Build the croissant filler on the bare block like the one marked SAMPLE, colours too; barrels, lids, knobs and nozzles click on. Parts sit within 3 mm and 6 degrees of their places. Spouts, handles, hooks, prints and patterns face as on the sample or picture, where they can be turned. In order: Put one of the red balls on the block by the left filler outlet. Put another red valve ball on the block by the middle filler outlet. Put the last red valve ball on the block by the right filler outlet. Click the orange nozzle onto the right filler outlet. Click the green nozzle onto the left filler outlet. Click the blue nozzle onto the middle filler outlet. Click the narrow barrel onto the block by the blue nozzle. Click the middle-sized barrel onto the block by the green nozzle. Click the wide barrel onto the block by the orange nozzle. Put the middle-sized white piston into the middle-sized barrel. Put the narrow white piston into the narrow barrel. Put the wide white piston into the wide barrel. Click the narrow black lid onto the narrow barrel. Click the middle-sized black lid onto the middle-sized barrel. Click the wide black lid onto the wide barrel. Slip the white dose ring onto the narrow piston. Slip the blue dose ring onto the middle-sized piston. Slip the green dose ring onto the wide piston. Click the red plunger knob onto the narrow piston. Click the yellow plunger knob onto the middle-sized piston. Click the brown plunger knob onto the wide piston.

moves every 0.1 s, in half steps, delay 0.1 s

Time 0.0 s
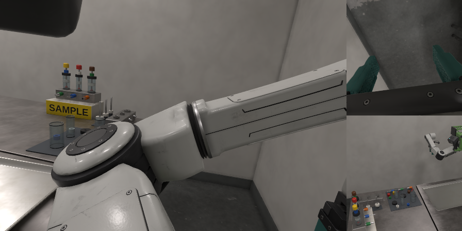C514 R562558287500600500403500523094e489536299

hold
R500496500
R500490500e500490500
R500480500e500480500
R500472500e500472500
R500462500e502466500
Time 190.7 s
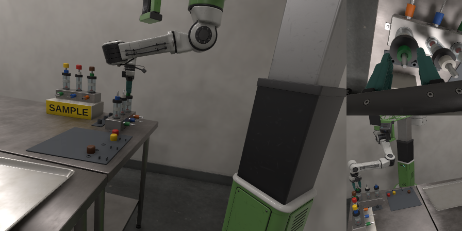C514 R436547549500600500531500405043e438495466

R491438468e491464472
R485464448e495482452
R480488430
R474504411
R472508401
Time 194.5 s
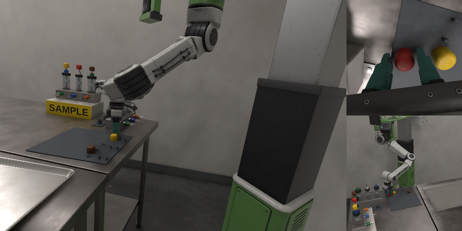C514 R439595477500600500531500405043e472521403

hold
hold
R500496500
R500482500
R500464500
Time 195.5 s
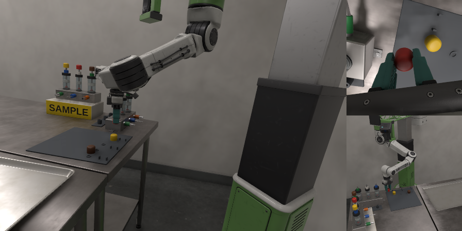C514 R439574477500600500531500405030e467510400

R497396528e458454519
R495400540e449454531
R495404552e443450543
R495416564e435432555
R492426576e435432567
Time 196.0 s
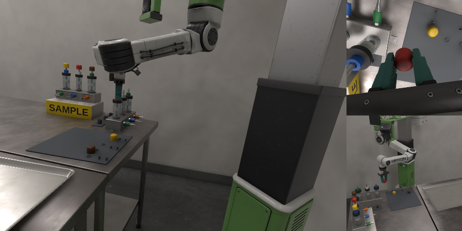C514 R438547488500600500531500405030e453496409

R490446590e440458585
R490468602e446476599
R490490606
R490504604
R490508590
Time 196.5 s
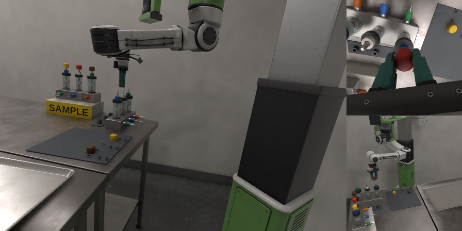C514 R436538513501600499531499405030e440490434

R492508574
R495504550
R497504530
R498502514
hold
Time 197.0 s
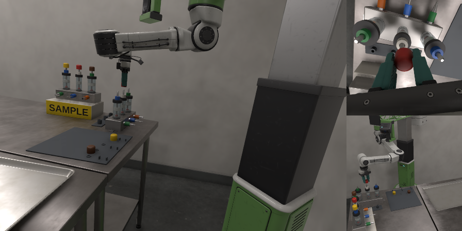C514 R434539527500600500531500405030e437490446

hold
hold
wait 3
Re498490498
hold
hold
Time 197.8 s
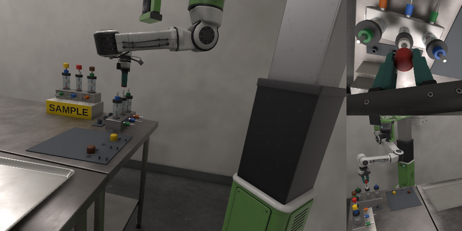C514 R434540528500600500531500405030e437489446

hold
R500512498
R500524498
R500528500
R502526500
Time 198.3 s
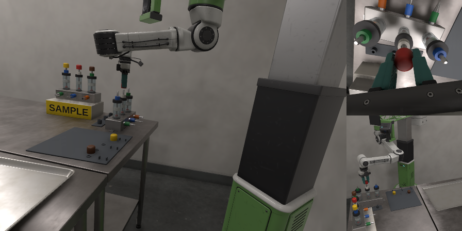C514 R434543527500600500531500405030e438491445

R502526500
R500524500
R500520500
R500524500
R500526500
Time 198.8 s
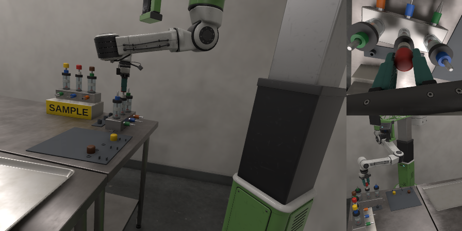C514 R434547528500600500531500405030e438494445

R502522498
R502518498
R502512498
R500510500
R500508500
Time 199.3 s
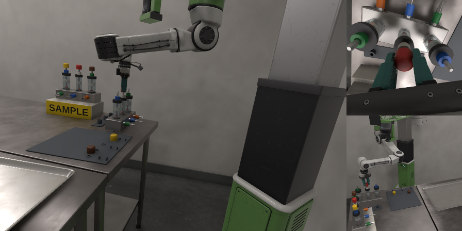C514 R434547528500600500531500405030e438494445

hold
R502506500
hold
hold
hold
